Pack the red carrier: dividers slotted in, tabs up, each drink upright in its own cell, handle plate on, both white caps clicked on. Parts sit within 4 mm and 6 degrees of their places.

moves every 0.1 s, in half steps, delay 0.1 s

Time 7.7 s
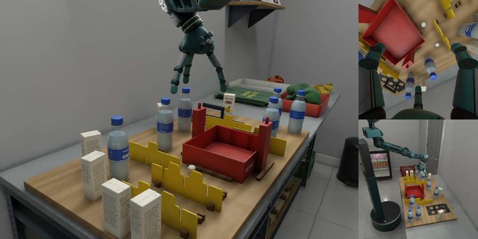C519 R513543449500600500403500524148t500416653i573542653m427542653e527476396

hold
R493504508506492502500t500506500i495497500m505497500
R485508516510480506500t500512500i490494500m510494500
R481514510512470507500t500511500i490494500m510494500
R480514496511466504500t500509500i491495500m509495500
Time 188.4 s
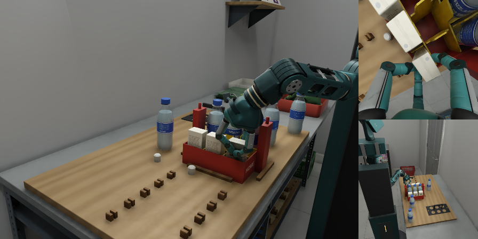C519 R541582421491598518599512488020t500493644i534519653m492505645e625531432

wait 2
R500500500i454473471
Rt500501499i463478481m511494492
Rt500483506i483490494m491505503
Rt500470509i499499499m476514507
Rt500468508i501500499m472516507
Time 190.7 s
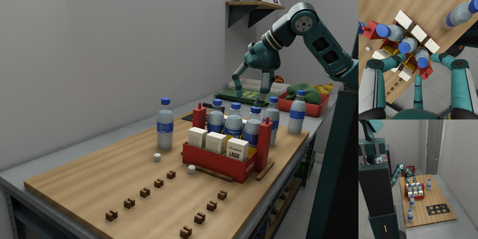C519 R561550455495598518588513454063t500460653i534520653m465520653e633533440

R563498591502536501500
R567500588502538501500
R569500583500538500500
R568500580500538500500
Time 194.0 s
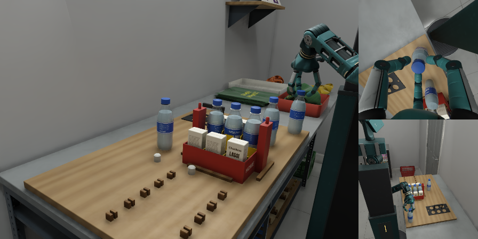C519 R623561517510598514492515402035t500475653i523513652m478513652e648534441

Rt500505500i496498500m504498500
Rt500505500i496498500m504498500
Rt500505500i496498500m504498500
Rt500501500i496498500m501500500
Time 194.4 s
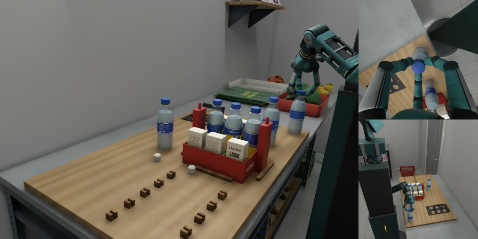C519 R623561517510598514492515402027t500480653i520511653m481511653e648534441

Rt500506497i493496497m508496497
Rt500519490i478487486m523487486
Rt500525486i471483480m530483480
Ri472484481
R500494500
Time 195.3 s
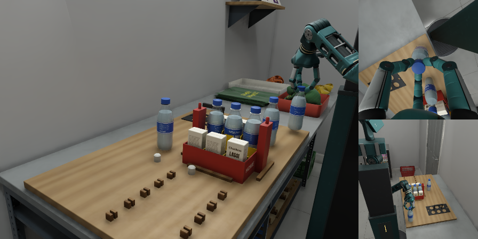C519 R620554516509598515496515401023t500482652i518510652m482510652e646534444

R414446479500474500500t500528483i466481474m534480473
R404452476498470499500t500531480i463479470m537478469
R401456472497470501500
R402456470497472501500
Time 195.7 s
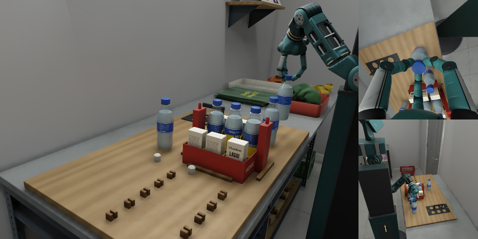C519 R600543511506598516516515403022t500482651i517510651m483510652e636533452

R404456465497472501500
R408454462497474501500
R410454454497474501500
R413454449499474502500
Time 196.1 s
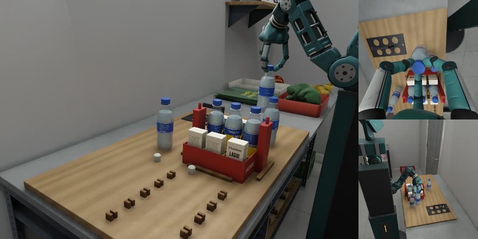C519 R579533502503599516536514408022t500482651i517510652m483510652e622529456

R417454442499474502500
R423452438499476502500
R429452429499476502500
R433452424501474503500
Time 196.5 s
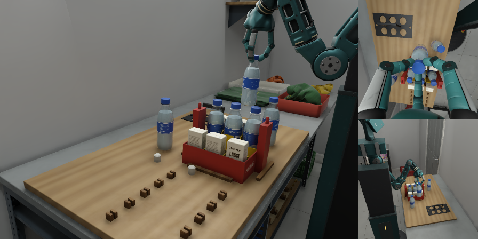C519 R562524489499599516552514416022t500482651i517510651m483510652e608524453

R439454418504474506500
R445454414505474508500
R451458412505474508500
R452464408503474508500
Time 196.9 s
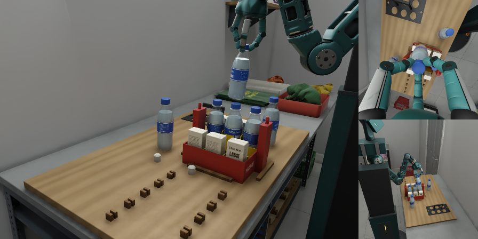C519 R549514470491598519567520429022t500482651i517510651m483510652e598519444

R456480403499476502500
R456498403495476496500
R462530416493482491500
R472560435490488487500
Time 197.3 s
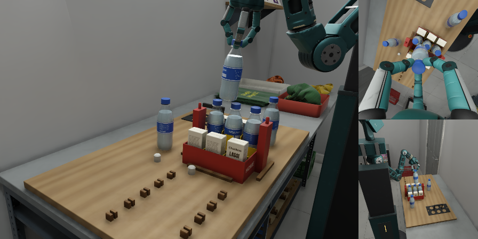C519 R540514450490598516578517440022t500482651i517510652m483510652e595516435

R486586460493494491500
R494596483497496497500
R500584496
R502560501
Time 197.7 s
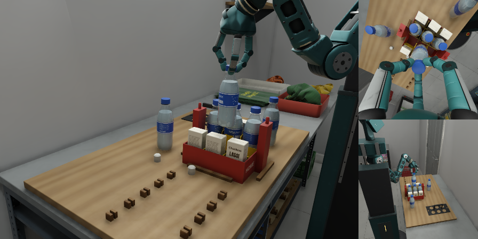C519 R538533444495599513581512443022t500482651i517510651m483510652e604522434

R502532501
hold
R500500500
hold
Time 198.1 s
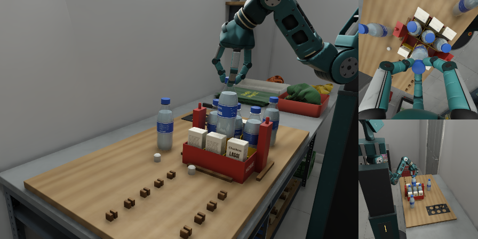C519 R538538444494599513581512443022t500482651i517510651m483510652e606524435

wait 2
R502498501
R502498501t500530481
R502498501
hold
R502498501
hold
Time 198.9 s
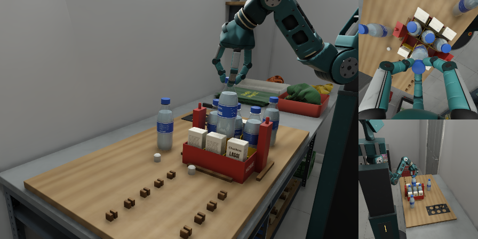C519 R538538444494599513581512443022t500482651i517510651m483510652e606524435

hold
R500500500
R498506499
R498524499
R500540500
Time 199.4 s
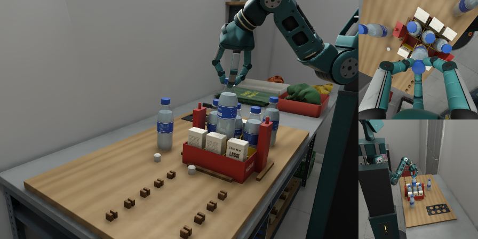C519 R538540444495599513581512443022t500482651i517510652m483510652e608524435

R500542500
R501540498
R501548498
R502560501i463480469
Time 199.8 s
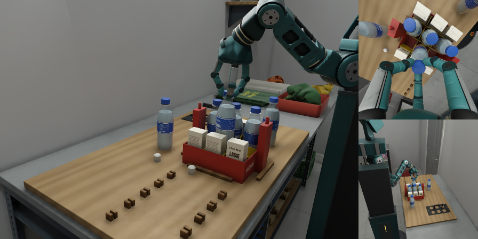C519 R538551444495599513581512443022t500482651i517510651m483510652e612527436

R502554501
R502542501
R500522500
R500508500
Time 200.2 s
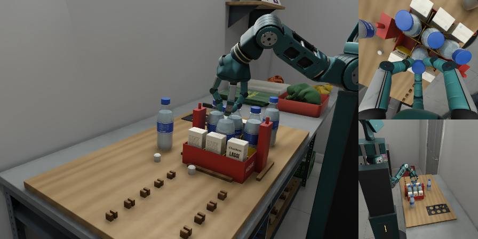C519 R538560445495599513581512443022t500482651i517510651m483510652e616528437

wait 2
R500502500t500516492i479489487m521488487
Rt500501500i499500500m501500500
Rt500499500i501500500m499500500
Rt500499500i501500500m499501500
Rt500498500i501500500m499501500
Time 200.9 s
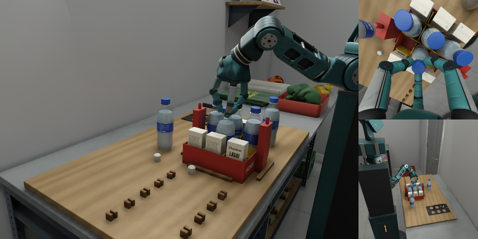C519 R538560445494599513581512443027t500480652i520511652m481511652e616528437

Ri501501500m498501500
Rt500491500i507504500m493504500
Ri508505500
Ri508504500m495503500
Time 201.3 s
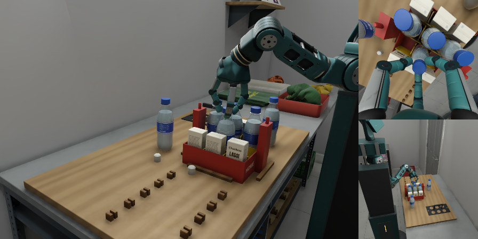C519 R538560444494599513581512443039t500472652i525514652m476514652e616528437

Ri502501500m498501500
R500486500
R498460499
R479450511497500501500
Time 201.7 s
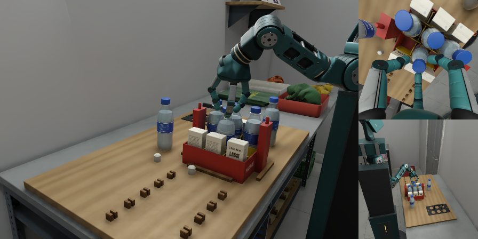C519 R537556444494599513581512443044t500470652i527516652m474515652e615528436

R445458532495502502500
R417474547494502504500
R405486555493500508500
R403494557495500509500
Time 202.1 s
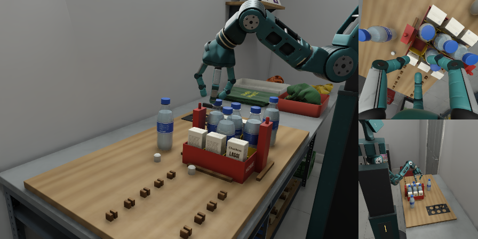C519 R522550453491599508581512442044t500470652i527515652m474515652e602521440

R404496555495498509500
R404494553494498510500
R406494554494498510500
R419500548495498509500
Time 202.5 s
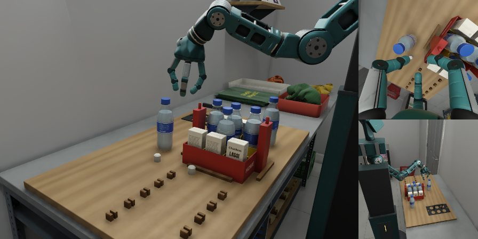C519 R501549465486599503581513442044t500470652i527515652m474515652e587509447

R439512534497498507500
R462514520498498506500
R484508507
hold
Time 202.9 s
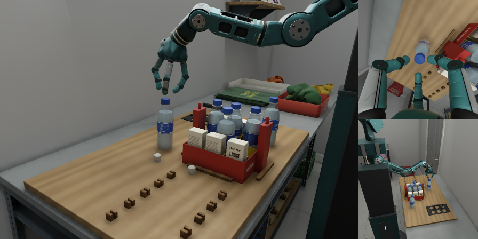C519 R491551470483599501581514443044t500470652i527515652m474515652e581502450

R501502498
R500500500
hold
hold
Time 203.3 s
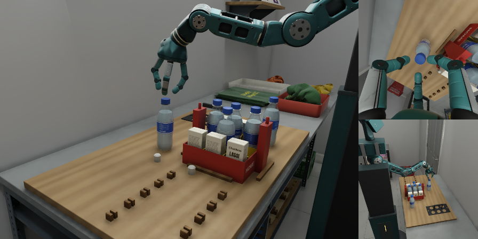C519 R491551470483598501581515443044t500470652i527515652m474515652e581502450

hold
hold
R501500498
hold
hold
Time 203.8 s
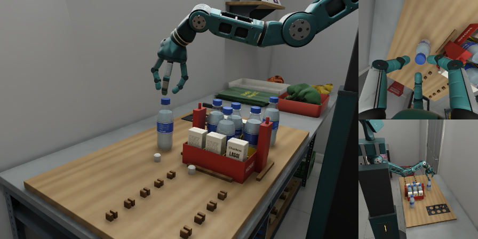C519 R492551470483598501581515443044t500470652i527515652m474515652e581502450

hold
R499522497
R499544497
R499546497
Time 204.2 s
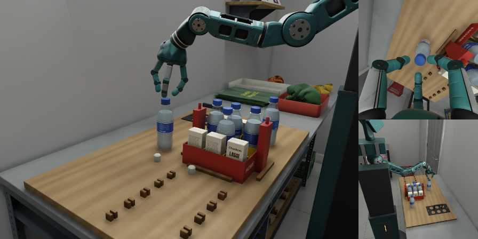C519 R491556469483599501581515443044t500470652i527515652m474515652e581502450

R501534498
R501518498
hold
hold
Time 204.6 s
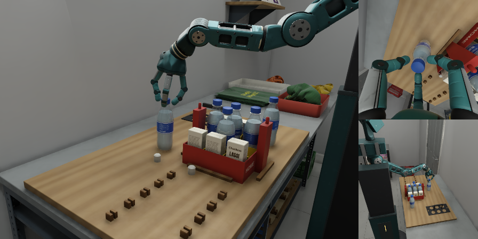C519 R491561469483598501581515443044t500470652i527515652m474515652e581502450

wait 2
Rt500504500i497498500m504498500
hold
Rt500504500
Rt500504500i497498500m504498500
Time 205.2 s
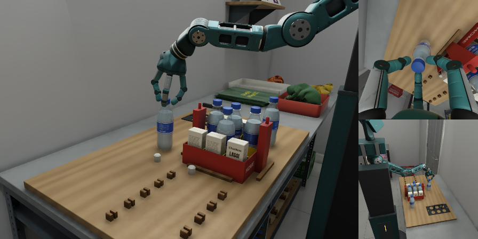C519 R491561469483598501581515443037t500474652i524514652m477513652e581502450

Rt500504500i497498500m504498500
Rt500504500i497498500m504498500
Rt500504500i497498500m504498500
Rt500504500i497498500m504498500
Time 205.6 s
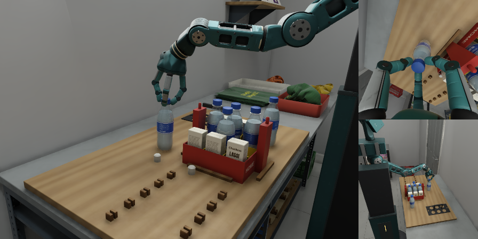C519 R491561469483598501581515443028t500479652i521512652m481511652e581502450

Rt500499500i497498500m504498500
Rt500506498i493496497m507496497
Rt500519491i478487487m522487486
Rt500530482i466480474m534480473
R500488500t500531480i463479471m537479469
R500468500
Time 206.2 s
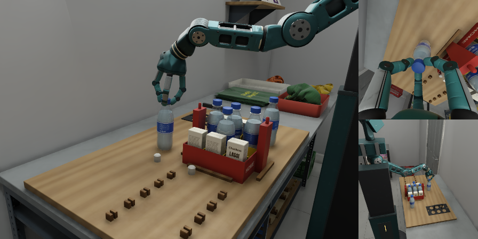C519 R491561469483599501581515443023t500481652i518511651m484509651e581502450

R508442497
R521418489
R534404483
R542398480501500498500
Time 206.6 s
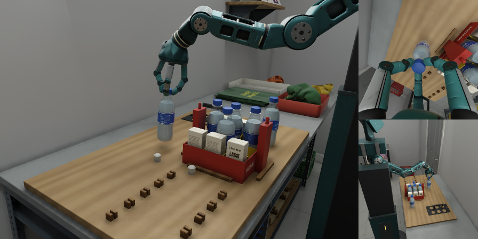C519 R494547468482598501581515443022t500482651i518511651m484509651e584506449

R547398478
R545398477
R553408474500502496500
R566420468
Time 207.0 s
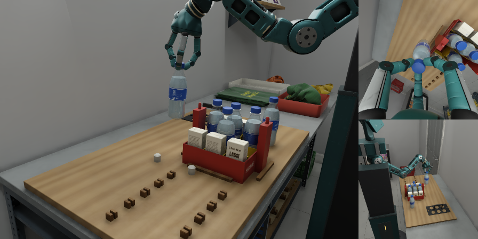C519 R504526463483598502581515443022t500482651i518511651m484509651e584506447

R578450464500500496500
R585494458
R574540464500500496500
R543576478
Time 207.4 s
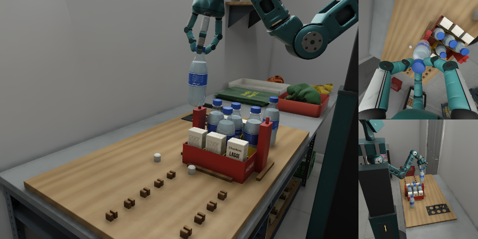C519 R521519455484599502581514442022t500482651i518511651m484509651e592514442

R518586492
R504572500499500497500
R499544502
R500520500
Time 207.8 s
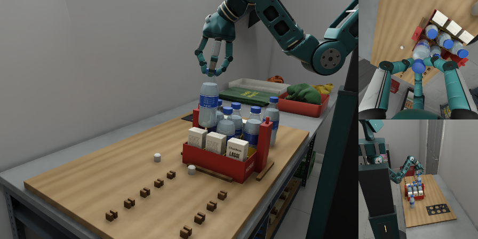C519 R524536453486599501581512442022t500482651i518511651m484509651e600520442

hold
hold
hold
hold
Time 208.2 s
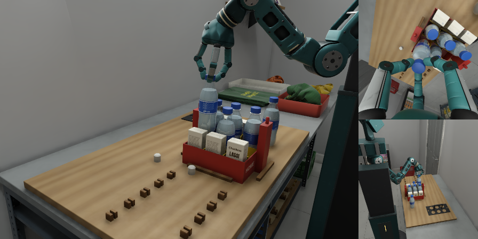C519 R525537453486599501581512442022t500482651i518511651m484509651e601520442

hold
R497500501
R497506501498500499500
R500524500
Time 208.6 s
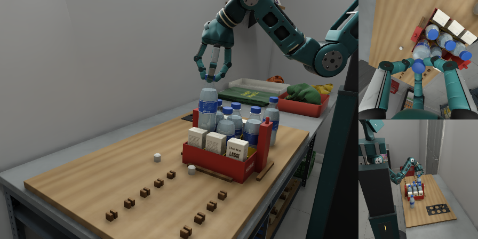C519 R524538453486599501581512442022t500482651i518511651m484509651e600520442

R500540500
R500542500
R500540500
R502550501
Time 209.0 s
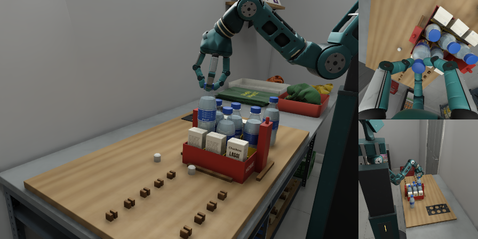C519 R524546453487599500581511442022t500482651i518511651m484509651e604523442

R502558501
R502554501
R501542498
R500524500
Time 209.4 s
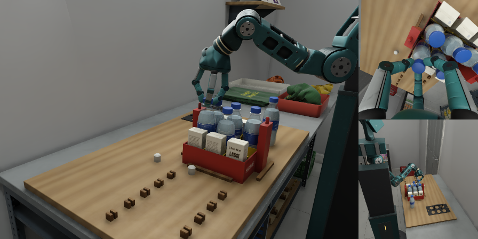C519 R524558453487599500581511442022t500482651i518511651m484509651e608525442

R502508501
R502500501
hold
hold
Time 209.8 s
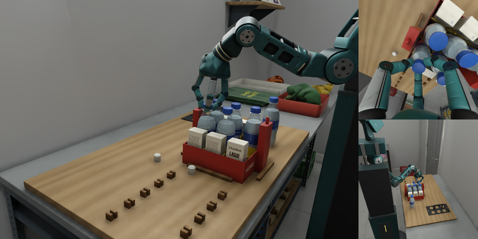C519 R524560453487599500581511442022t500482651i518511651m484509651e609525442

R500502500t500516492i480488488m521488487
Rt500499500i499500500m501500500
Ri501500500m499500500
Rt500499500i501501500m499501500
Rt500499500i501501500m499501500
Rt500498500i502501500m499501500
Rt500492500i507504500m492504500
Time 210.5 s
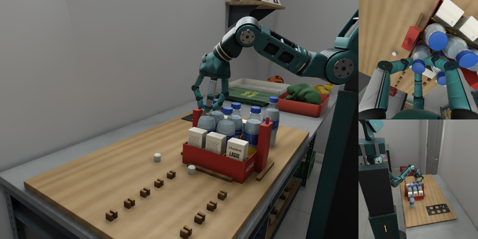C519 R524560453487599500581511442028t500479652i521512652m481511652e609525442

Rm492505500
Ri504502500m494504500
Rt500497501i501500501
R500486500
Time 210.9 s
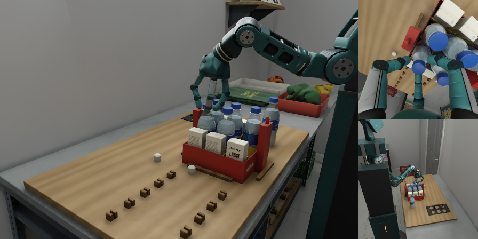C519 R524560453487599500581511442043t500471652i527515652m474515652e609525442

R500462500
R520452510502506501500
R553458525506514502500
R582474538507522503500
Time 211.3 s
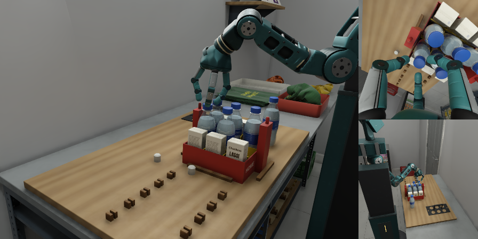C519 R527553455486599502579512440044t500470653i526515653m474515652e611526442

R594486545509526504500
R596496546509528504500
R596498546510532502500
R593500547510534502500
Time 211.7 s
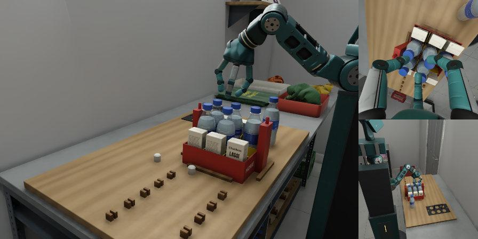C519 R547550465484598511565519427044t500470653i526515653m474515652e626532443

R593500547510534502500
R592498544510534502500
R588498543511536500500
R583500541509536499500
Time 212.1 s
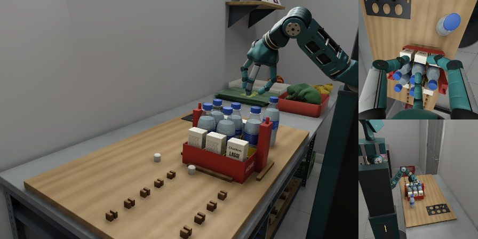C519 R567549475486596522544526414044t500470653i526515653m474515652e640534442

R579500539509536499500
R567504532509532499500
R550512526507524498500
R532514517505516498500
